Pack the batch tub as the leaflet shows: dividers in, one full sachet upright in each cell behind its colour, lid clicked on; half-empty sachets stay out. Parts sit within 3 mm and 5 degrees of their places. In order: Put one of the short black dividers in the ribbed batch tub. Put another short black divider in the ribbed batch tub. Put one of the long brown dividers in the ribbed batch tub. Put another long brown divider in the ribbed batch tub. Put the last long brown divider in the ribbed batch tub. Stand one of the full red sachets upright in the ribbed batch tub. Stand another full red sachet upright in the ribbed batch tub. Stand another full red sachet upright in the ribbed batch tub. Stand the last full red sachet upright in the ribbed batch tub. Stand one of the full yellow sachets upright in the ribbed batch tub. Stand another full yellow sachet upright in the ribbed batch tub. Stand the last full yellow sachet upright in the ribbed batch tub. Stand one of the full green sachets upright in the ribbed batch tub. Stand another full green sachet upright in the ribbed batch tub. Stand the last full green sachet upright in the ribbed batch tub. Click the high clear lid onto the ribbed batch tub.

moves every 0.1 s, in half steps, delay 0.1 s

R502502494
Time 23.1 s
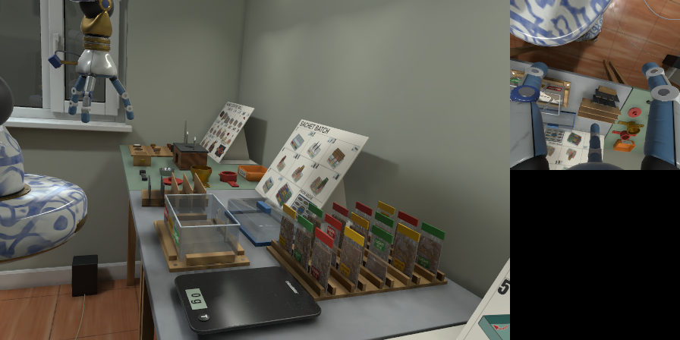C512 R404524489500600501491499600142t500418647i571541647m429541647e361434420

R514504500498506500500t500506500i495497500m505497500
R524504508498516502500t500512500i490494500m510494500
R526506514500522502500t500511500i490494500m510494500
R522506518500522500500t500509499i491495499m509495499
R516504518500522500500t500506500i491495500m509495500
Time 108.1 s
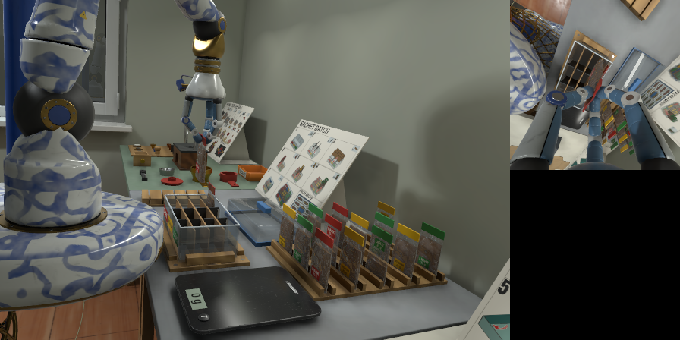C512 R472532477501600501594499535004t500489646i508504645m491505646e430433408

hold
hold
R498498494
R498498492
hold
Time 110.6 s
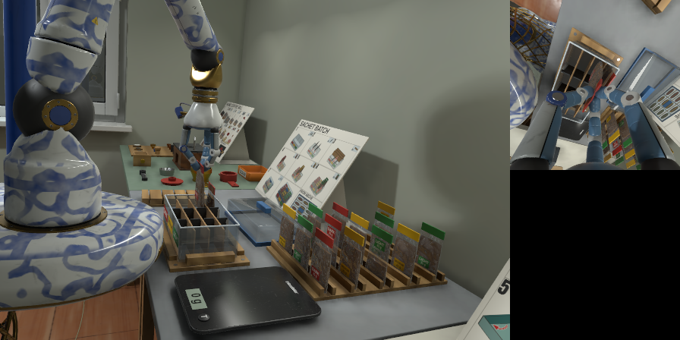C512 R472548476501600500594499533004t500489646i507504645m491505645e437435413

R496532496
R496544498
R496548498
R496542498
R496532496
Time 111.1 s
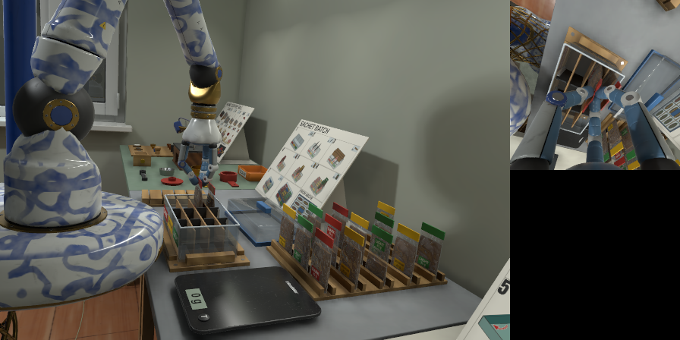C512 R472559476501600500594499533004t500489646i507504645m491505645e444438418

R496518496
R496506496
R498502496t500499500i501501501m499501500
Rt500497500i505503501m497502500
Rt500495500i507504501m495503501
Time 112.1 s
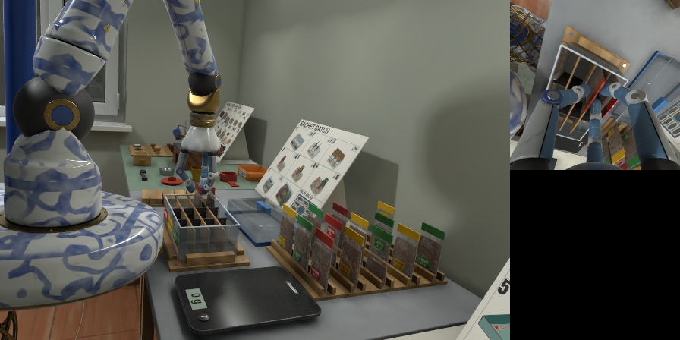C512 R472560476501600500594499533019t500482647i515509647m485509647e444438419

R500464498500498502500
R504468498500496502500
R502480498500496502500
hold
R498500498
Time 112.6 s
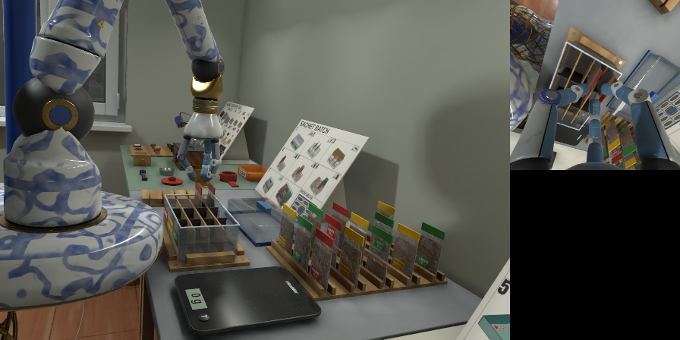C512 R472554476500600500594500535021t500481647i517510646m484509647e441436416

hold
hold
hold
R498516494
R498532492
R498538494
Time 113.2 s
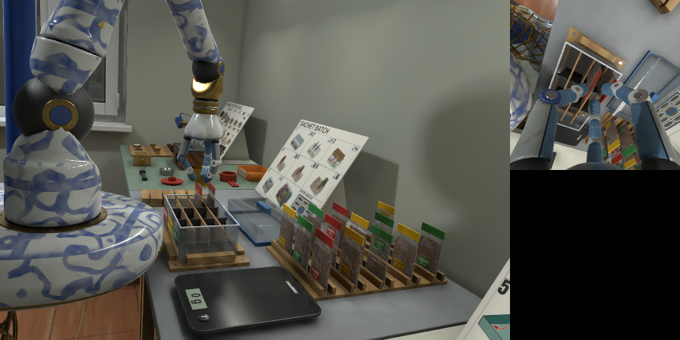C512 R472556476500600500594501535021t500481647i517510646m484509647e443437417

R496534496m499500500
R496520496
R498506496
R498500496
Rt500504500i498499501m503498500
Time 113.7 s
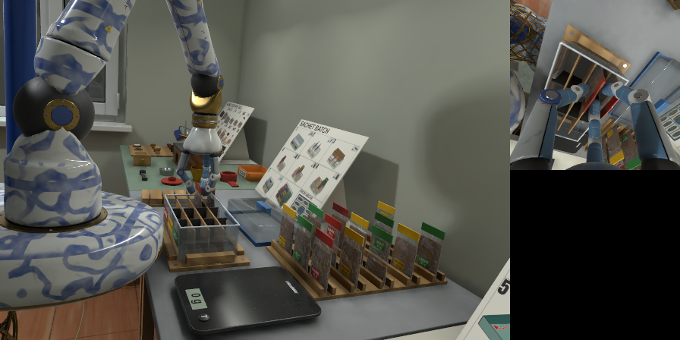C512 R472562476500600500594500535022t500481647i517510646m483509647e446439420

Rt500506500i496498501m505497500
Rt500506500i496498500
Rt500504500i495497500m505498500
Rt500503498i496497498m504498498
Rt500503498i496498498m504498498
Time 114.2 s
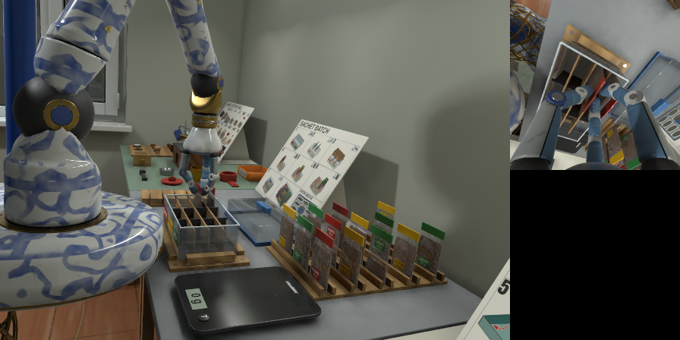C512 R472562476500600500594500535009t500488647i512507647m490506647e446439420

Rt500501500i498499500m501500500
Rt500499500i500500501
Rt500501500i499499500m501499500
Ri498499499m503498499
hold
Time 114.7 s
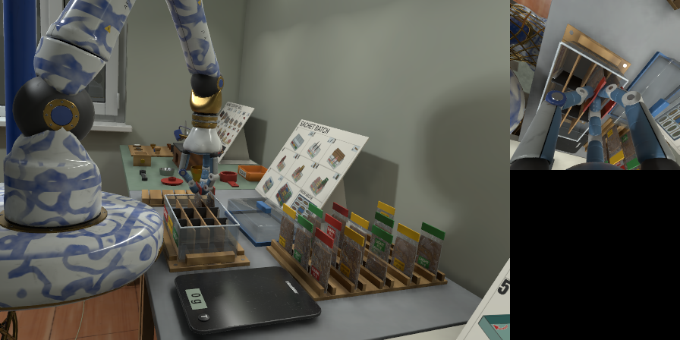C512 R472562476500600500594500535005t500490646i509506646m491505646e446439420

hold
Rm501499499
hold
R498498496t500501500i500499500
R498492496m500499500
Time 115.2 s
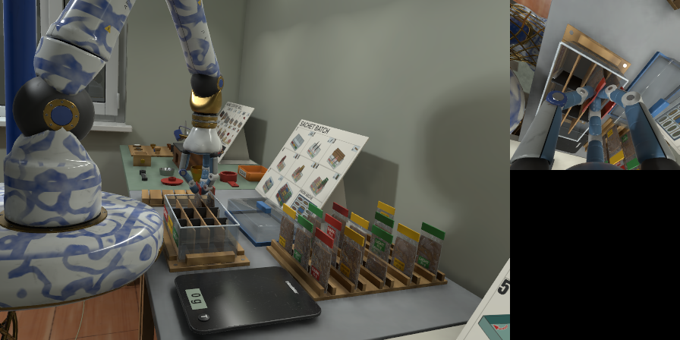C512 R472562476500600500594500535004t500489646i509506646m492505646e446439420

R498484498i501500500
R498476498
R498470498
R498466498
R498468500500500498500
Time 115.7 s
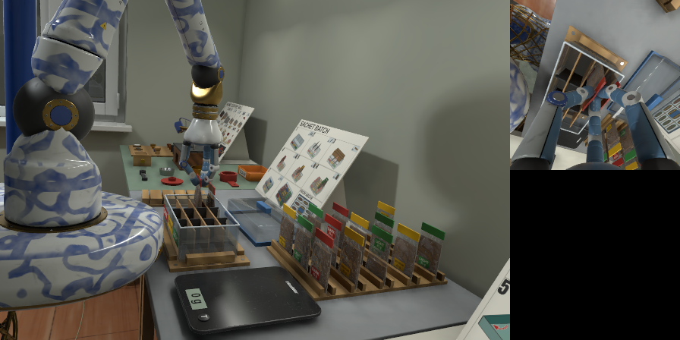C512 R472555476500600500594500535005t500489647i509506646m492505646e442437416

R498472500
R498480498t500501500
hold
hold
hold
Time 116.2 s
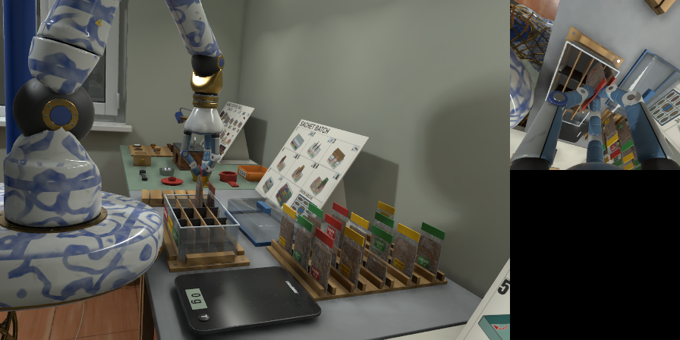C512 R473551477501600500594499535005t500489647i509506646m492505646e440436415

hold
hold
hold
hold
R498512496502496500500
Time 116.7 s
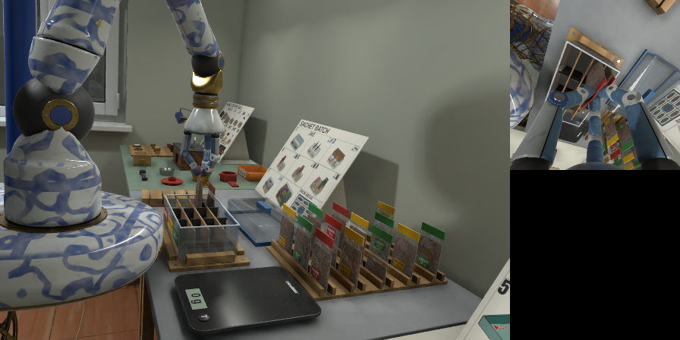C512 R473551477501600500594499535005t500489647i510506646m492505646e440436415

R498526496502492500500
R498534498500490500500
R496536498500492500500
R496532498502492500500
R498524496502494500500
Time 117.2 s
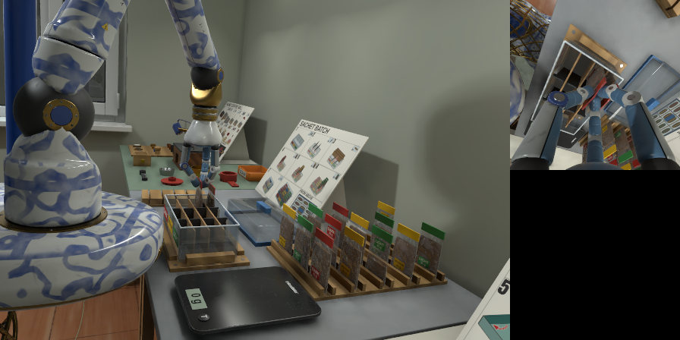C512 R472560477500600500591499542005t500489647i510506646m491505646e445438419

R498514496500496500500
R498508496
Rt500499499i501500500m499501500
Rt500496499i503501500m496502500
Rt500495500i504502501m495503500
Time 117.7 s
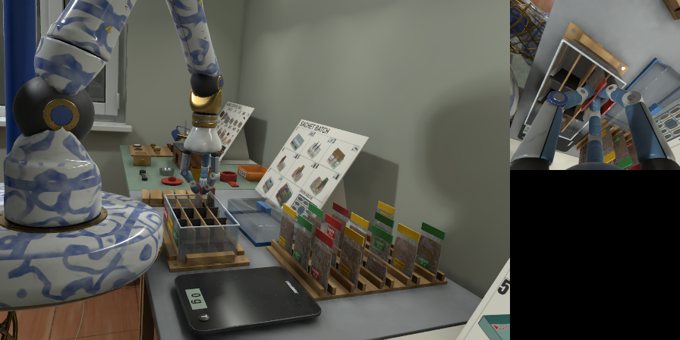C512 R473562477500600500590500544007t500488646i510506646m490506646e446439420

Rt500495500
hold
R498496498t500498500i503502500m497502500
R498482498t500497500i503502500m497502500
R496468496502502500500
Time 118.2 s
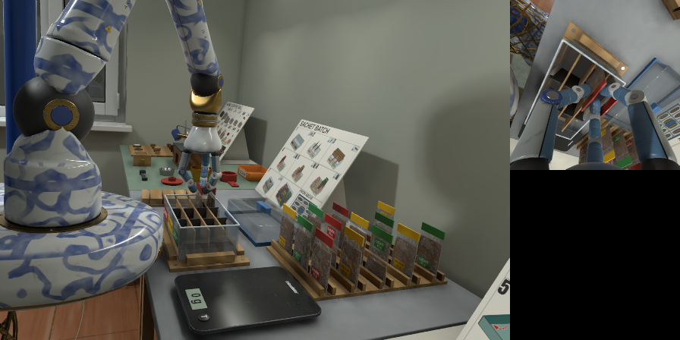C512 R473560477501600500590500544018t500483646i515509647m485509646e445438419

R496464494502510502500
R498466494500516502500
R498480496500512502500
hold
hold
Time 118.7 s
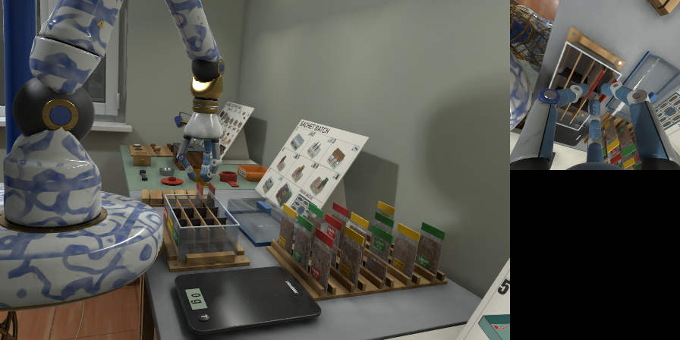C512 R472554476500600501593500536022t500481646i516509647m484509646e441436416

hold
hold
R508480496
R522466492
R550476487
R580494485
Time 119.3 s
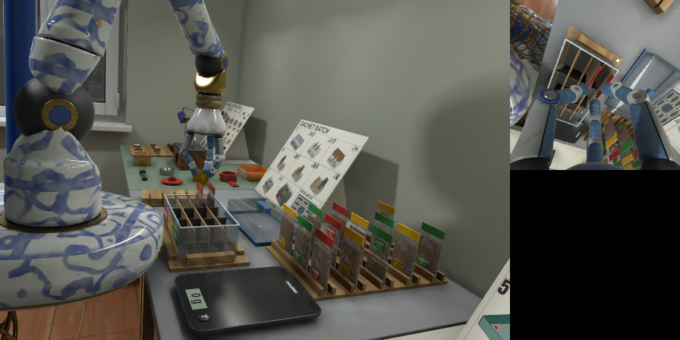C512 R476549476500600501593500536022t500481646i516509647m484509646e441436414

R594506483
R598510481500500498500
R598510479
R598508481
R598508481
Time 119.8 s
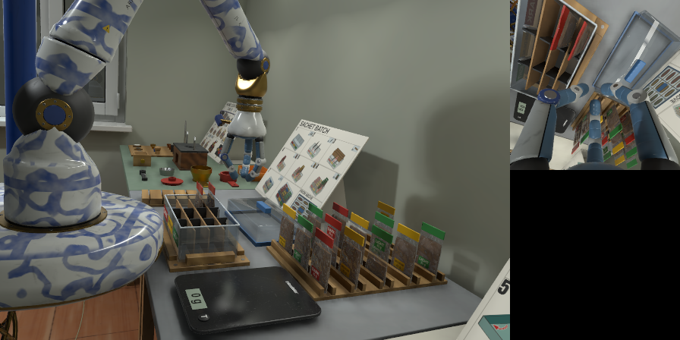C512 R503551472499600500593501536022t500481646i516509647m484510646e456442416

R598510481e584556523
R596510481
R598510481
R596510481
R596510481
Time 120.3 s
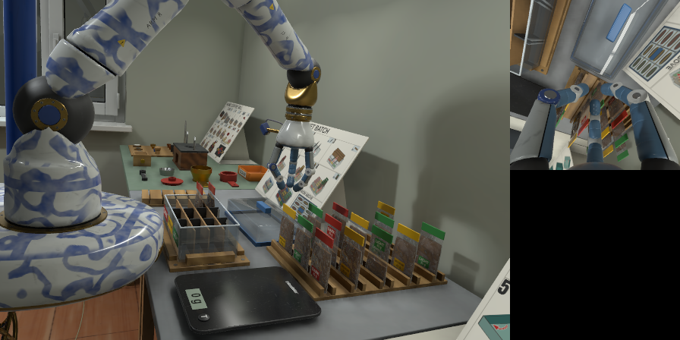C512 R531553468499600500593501536022t500481646i516509647m484510646e473453417

R594508481
R588508483
R568508485
R546506489
R522504492
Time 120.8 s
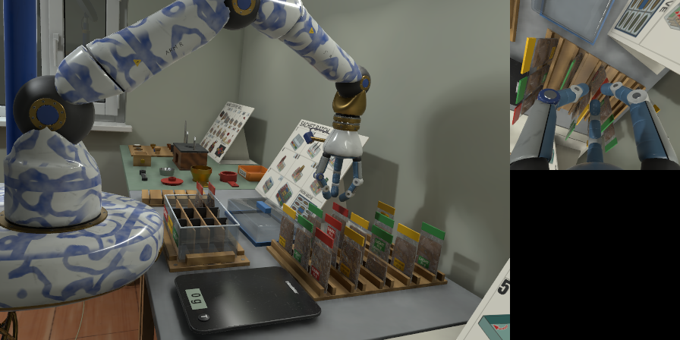C512 R554555464499600500593501536022t500481646i516509647m484510646e486467418

hold
hold
hold
hold
hold
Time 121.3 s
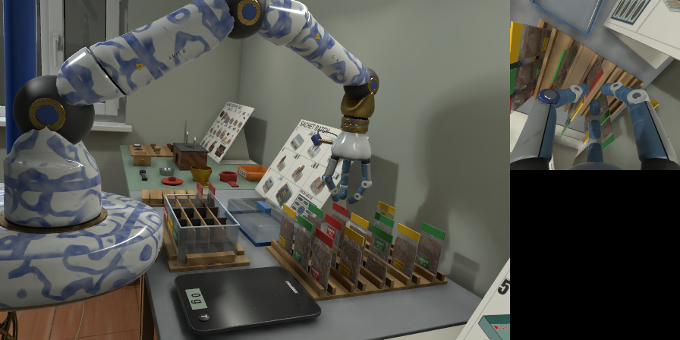C512 R556556463500600500593500536022t500481646i516509647m484510646e486467418

R496500498
R496500500
hold
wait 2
R496516496
R496532494
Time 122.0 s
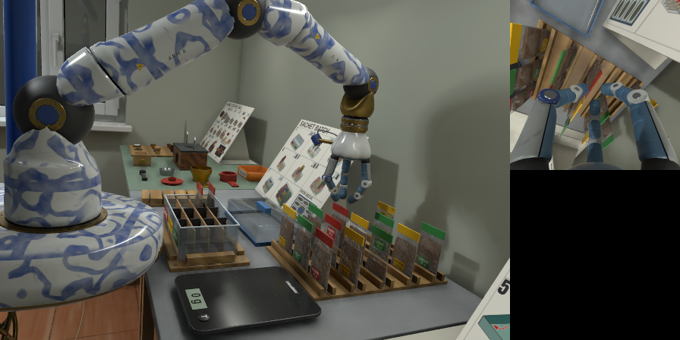C512 R556556464500600500593500536022t500481646i516509647m484510646e487468419

R496538494
R496534496
R496520498
hold
hold
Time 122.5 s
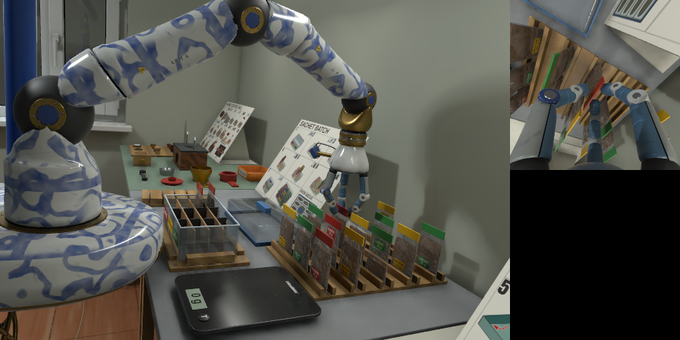C512 R556564464500600500593500536022t500481646i516509647m484510646e488470419

Rt500502500i497498500m502499500
Rt500504500i496497500m504498500
Rt500504500i495497500
Rt500504500i496498500m504498500
Rt500504500m504498500
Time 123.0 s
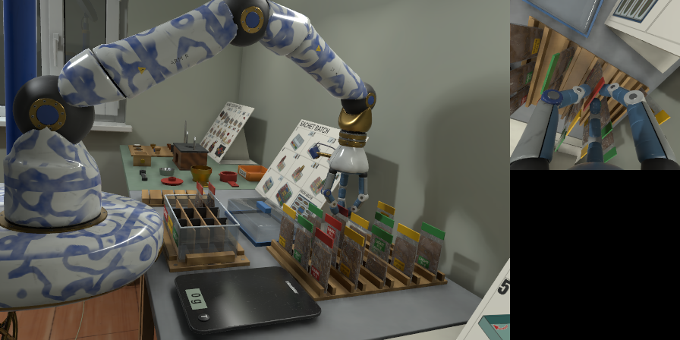C512 R556564464500600500593500536013t500485646i512507647m487508646e488470419

Rt500502499i497498498m503498499
Rt500501500i499499500m501499500
Rt500501500i497498499m502498499
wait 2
Rt500502499i498499499m502499499
hold
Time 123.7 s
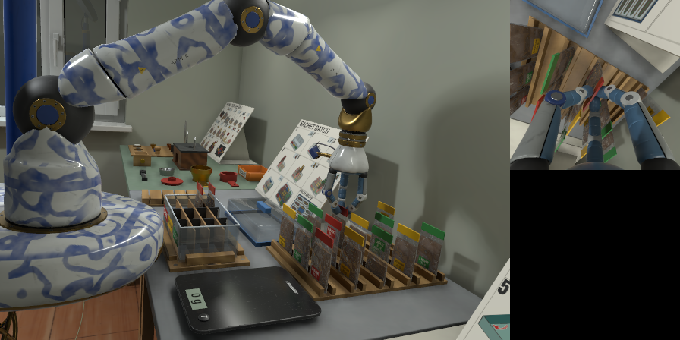C512 R556564464500600500593500536004t500488646i508504646m491505645e488470419

hold
hold
R496494496
R496484496
R496466496
R494448494
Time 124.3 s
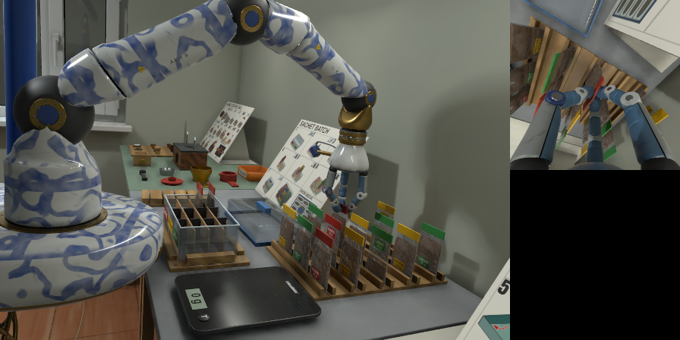C512 R556561464500600500593500536004t500488646i508505646m492505645e487469419

R494430494
R492418496
R488416496t500501500
R482422498
R472438498500500500500
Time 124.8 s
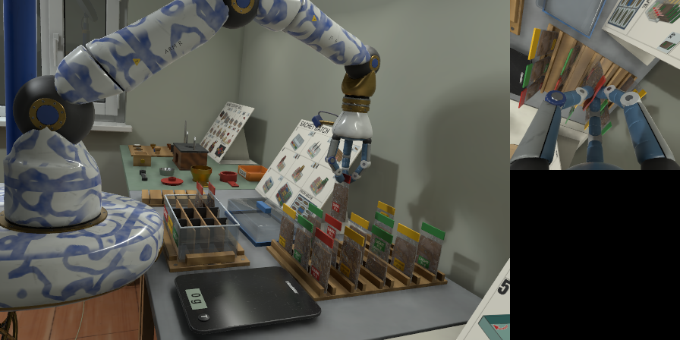C512 R555540464500600500593500536003t500489646i507504645m492505645e482461417

R458458499
R444474503
R430488505
R416496505
R406498505
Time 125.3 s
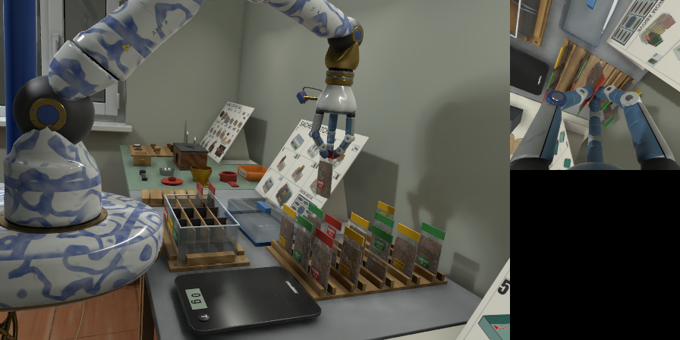C512 R541532466501600500593499536003t500489646i507504645m492505645e469449415

R396498507
R392500509
R390500509
R388500507
R388500507500500502500
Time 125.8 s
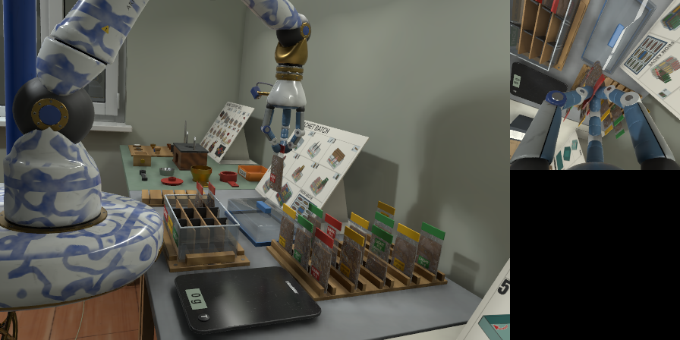C512 R512532469501600500593499536003t500489646i507504645m492505645e449438411

R388500509
R390500509500500502500
R394498507
R402498507
R414500505
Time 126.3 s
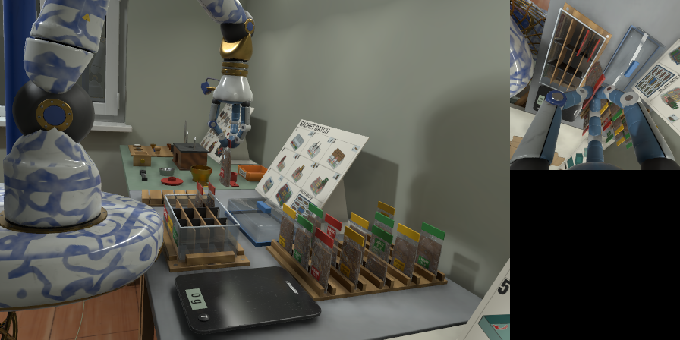C512 R483531472502600500594499535003t500489646i507504645m492505645e432433407

R428500503
R440498501
R456498501
R470500500
R482500498
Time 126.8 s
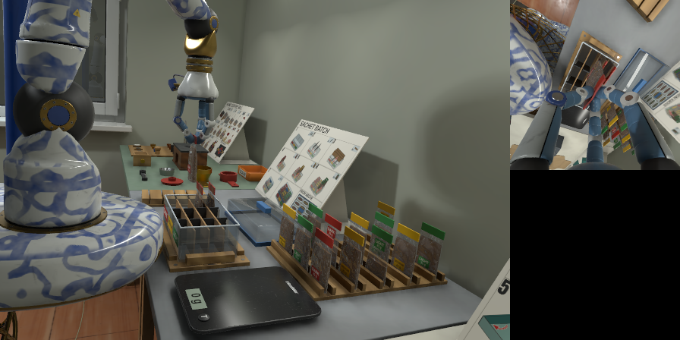C512 R467531474501600500594499535003t500489646i507504645m492505645e425432405

R490500496
R494500494
hold
hold
hold
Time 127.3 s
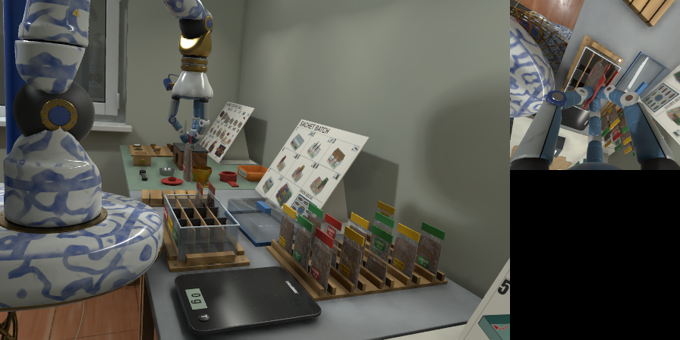C512 R465532474501600500594499535003t500489646i507504645m492505645e424432404

hold
hold
R498498494
R498498492
hold
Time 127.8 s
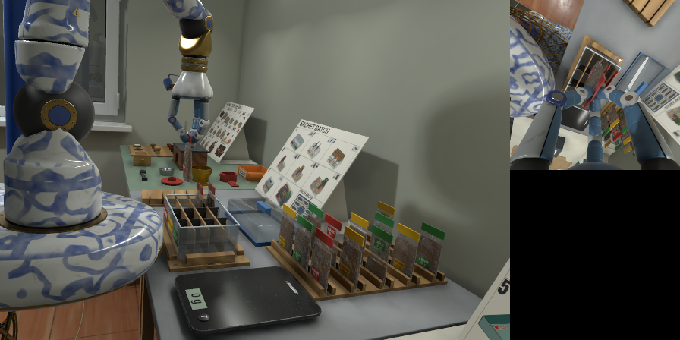C512 R465531474501600500594499535003t500489646i507504645m492505645e424432404

hold
R498500496
R498502496
R498510496
R496518496
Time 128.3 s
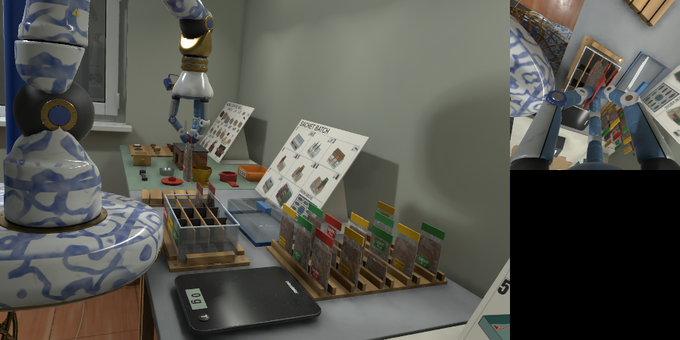C512 R466532474501600500594499535003t500489646i507504645m492505645e425432405

R496528498500498500500
R498536498
R498542498500498500500
R496544496
R496542496
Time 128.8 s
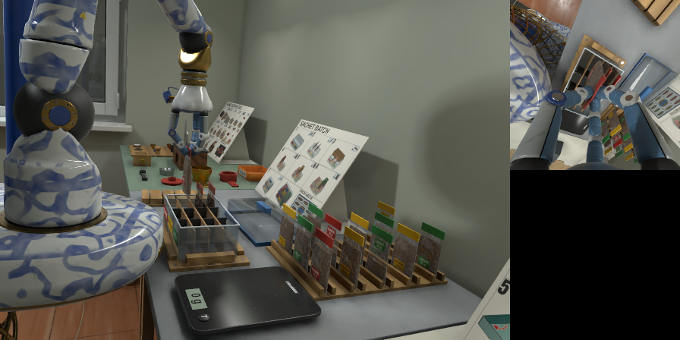C512 R465542474500600500593500537003t500489646i507504645m492505645e431433409

R498538496
R498522496
hold
hold
hold
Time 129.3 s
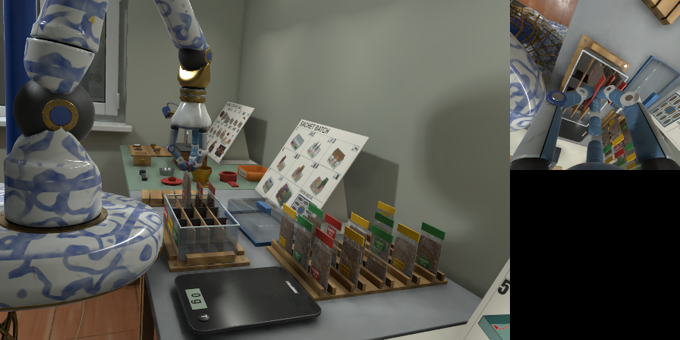C512 R465548474501600500593500537003t500489646i507504645m492505645e434434411

R498500496
hold
R498502496
R498516496
R498532496
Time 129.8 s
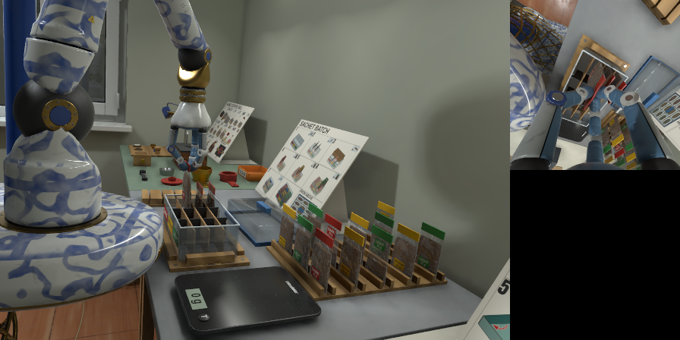C512 R465549474501600500593499537003t500489646i507504645m492505645e435434412

R500544496
R500546494
R500540494
R500530496
R498518496
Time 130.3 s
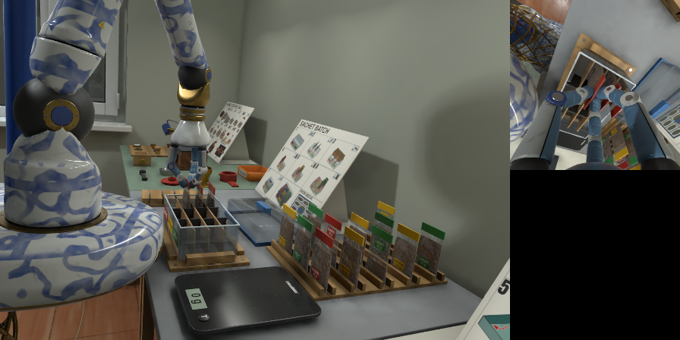C512 R466560474500600500593500537003t500489646i507504645m492505645e442437418

hold
R498500496t500499500i501501500m499501500
Rt500496500i505502501m496502501
Rt500495500i507504501m494503501
Rm495503501
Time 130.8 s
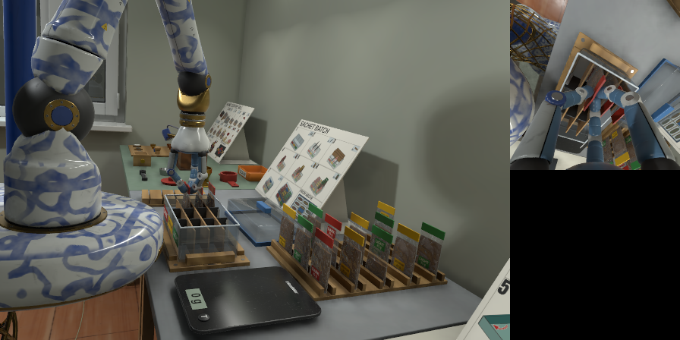C512 R466562474501600500593500537008t500487646i509506646m490506646e442437418

hold
R496496498t500497501i504502501m496502501
R496482498
R498466496i502501500
R496462496502502500500t500499500m499501500
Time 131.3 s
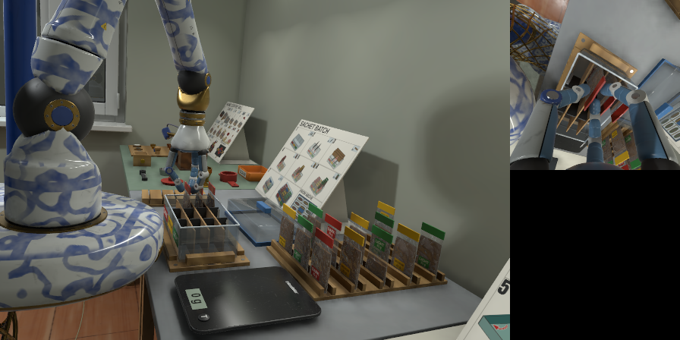C512 R466559474501600500593499537020t500482647i516509647m484509647e440436416

R494468496502502502500
R496482494
R498494496
hold
hold
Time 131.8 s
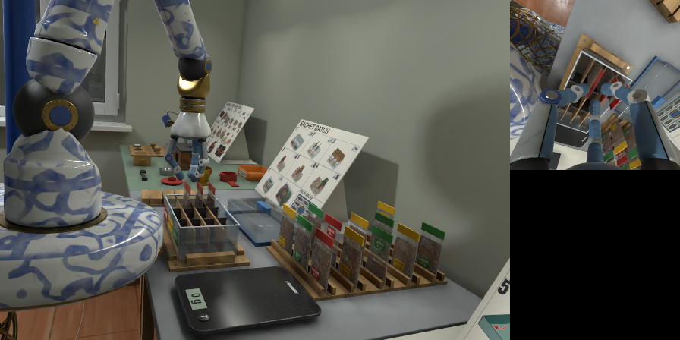C512 R466554474500600501593500536021t500481647i516509647m484510647e437435413

R506480488
R520464478
R545474459
R571494441
R583506431
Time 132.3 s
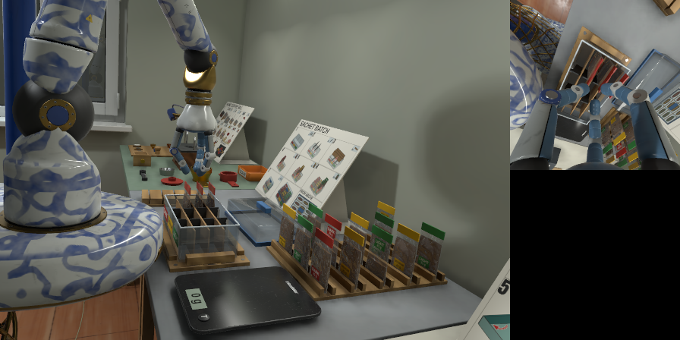C512 R473549468500600501593500536021t500481647i516509647m484510647e435434409

R585508429
R585508429498500498500
R585508429
R585508429e574522501
R585508429
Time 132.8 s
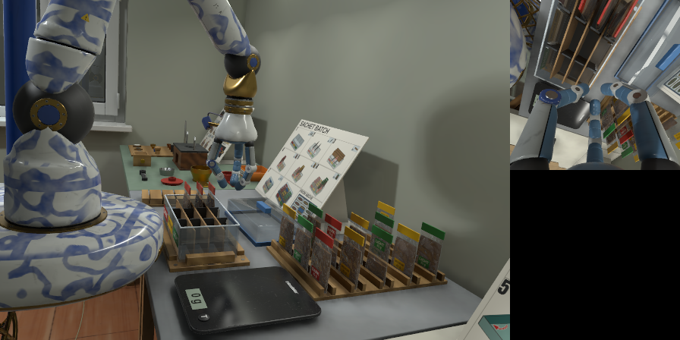C512 R497551450499600500593500536021t500481647i516509647m484510647e445436406

R585508429
R585508429
R585508429
R585508431
R583508431
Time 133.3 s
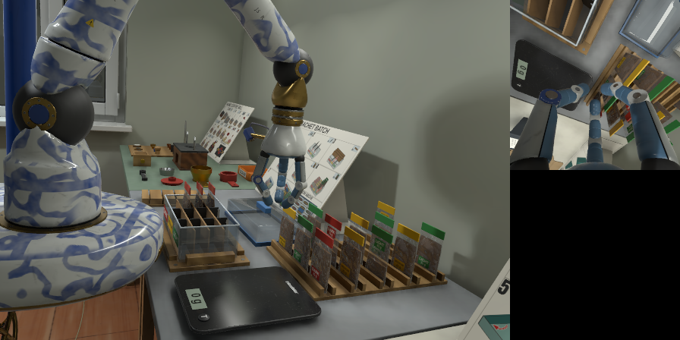C512 R521553431499600500593501536021t500481647i516509647m484510647e459441400

R577508435
R563508447
R545506461
R522502478
R504502492
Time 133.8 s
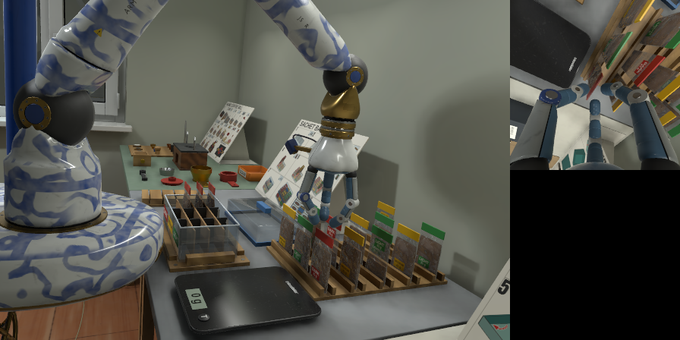C512 R538554417499600500593501536021t500481647i516509647m484510647e469447396

hold
hold
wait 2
R498500498
hold
R498502498
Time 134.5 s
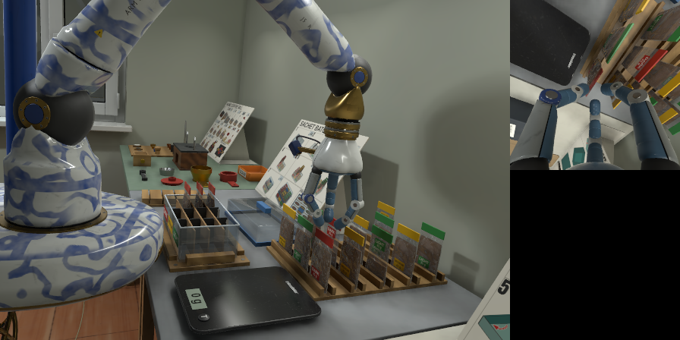C512 R538555417500600500593500536021t500481647i516509647m484510647e469447396

hold
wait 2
R496518498
R494536498
R496542498
R498538496
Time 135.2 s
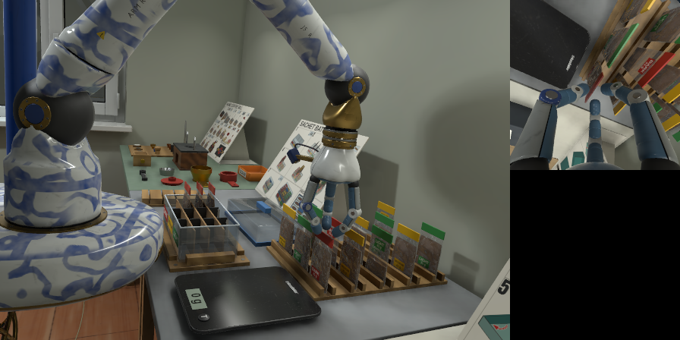C512 R538561418500600500593500536021t500481647i516509647m484510647e472449396

R498522496
hold
hold
Rt500503500i498499500m503498500
Rt500505500i496498500m505497500
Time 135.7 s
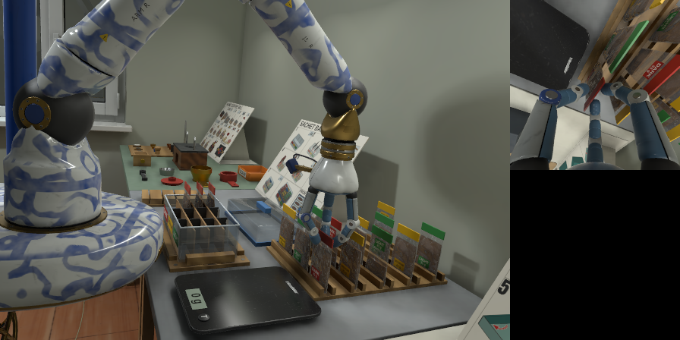C512 R538563418500600500593500536021t500482647i516509647m484509647e473450396

Rt500505500
Rt500505500i496498500m504497500
Rt500502499i497498499m503498499
Rt500503499i497498499m504498499
Rt500501499i499499499m502499499
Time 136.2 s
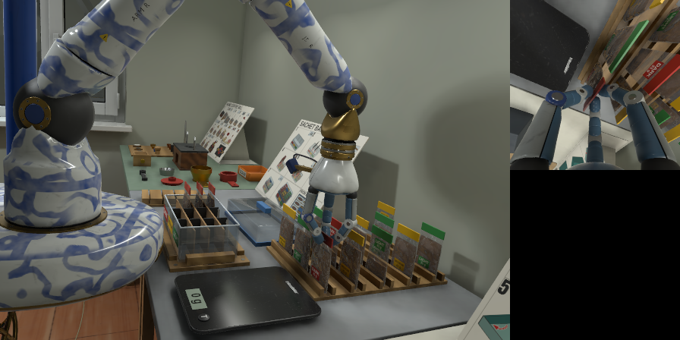C512 R538563418500600500593500536008t500488646i511506646m490506646e473450396

Rt500502500i498499499m502499499
hold
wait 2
Rm502499500
Rt500501499
R498494496i499499500m502499499
